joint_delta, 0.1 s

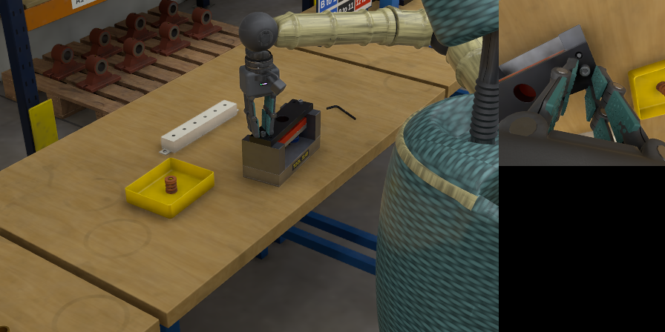R joints 96 38 95 108 97 97 -88, 691 -80 141, 0 0 -100, 37 93 0, 22. Torso joints 563. Base. Camera -605 1041 1051, 66 -55 -51, -65 -76 -3

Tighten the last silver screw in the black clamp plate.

R494492507496497505249500 B500500500
